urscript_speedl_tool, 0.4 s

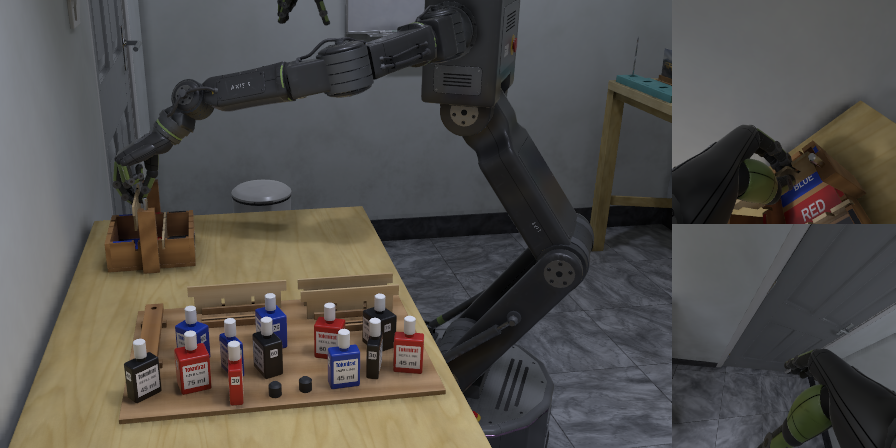R -79 226 1905, 0 100 0, -93 0 36, 96, tips 15 -12 123, 21 106 124, 4 106 125, -13 107 122, -28 104 102. L -385 499 1390, -7 99 -7, 98 8 18, 0, tips 15 -40 124, 23 -54 125, 6 -54 126, -10 -43 56, -22 -42 51. Base. Camera 611, 0 37 93, 100 0 0

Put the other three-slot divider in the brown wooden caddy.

speedl(in_tool([0.000, 0.001, 0.000, 0.00, 0.00, 0.00]), a=5) # right
rq_move(0) # right
set_thumb([0.000, 0.000, 0.000]) # right
set_index([0.000, 0.000, 0.000]) # right
set_middle([0.000, 0.000, 0.000]) # right
set_ring([0.000, 0.000, 0.000]) # right
set_little([0.000, 0.000, 0.000]) # right
speedl(in_tool([0.004, 0.005, 0.022, 0.00, -0.04, 0.00]), a=5) # left
rq_move(255) # left
set_thumb([0.000, 0.000, 0.000]) # left
set_index([0.000, 0.000, 0.000]) # left
set_middle([0.000, 0.000, 0.000]) # left
set_ring([0.000, 0.000, 0.000]) # left
set_little([0.000, 0.000, 0.000]) # left
set_base([0.000, 0.000, 0.000])
